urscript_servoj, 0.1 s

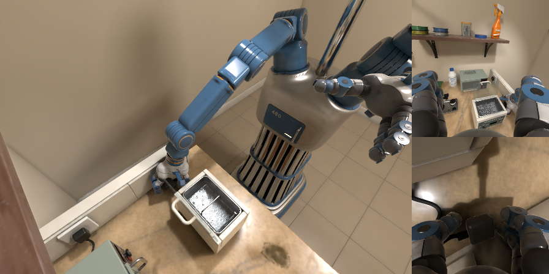R joints -14 87 -39 42 30 37 14, 719 -103 41, 37 6 -93, 87 -38 32, 54, tips 0 -39 116, 15 37 117, -14 37 117. L joints 10 -4 -2 135 -44 -39 111, 501 215 484, 95 -30 -7, -29 -95 14, 115, tips 0 72 116, 15 -71 117, -15 -71 117. Torso joints 295. Camera 850 229 729, -43 -46 -78, -74 68 0
servoj([-0.2428, 1.5251, -0.6815, 0.7248, 0.5271, 0.6438, 0.2408]) # right
rq_move(135) # right
set_thumb([0.000, -0.039, 0.116]) # right
set_index([0.015, 0.037, 0.117]) # right
set_middle([-0.014, 0.037, 0.117]) # right
servoj([0.1742, -0.0631, -0.0267, 2.3529, -0.7753, -0.6853, 1.9391]) # left
rq_move(0) # left
set_thumb([0.000, 0.072, 0.116]) # left
set_index([0.015, -0.071, 0.117]) # left
set_middle([-0.015, -0.071, 0.117]) # left
set_torso([0.295])

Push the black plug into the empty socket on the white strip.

servoj([-0.2473, 1.5459, -0.7056, 0.7001, 0.5165, 0.6595, 0.2746]) # right
rq_move(142) # right
set_thumb([0.000, -0.036, 0.116]) # right
set_index([0.015, 0.034, 0.117]) # right
set_middle([-0.015, 0.034, 0.117]) # right
servoj([0.1743, -0.0615, -0.0270, 2.3512, -0.7763, -0.6847, 1.9403]) # left
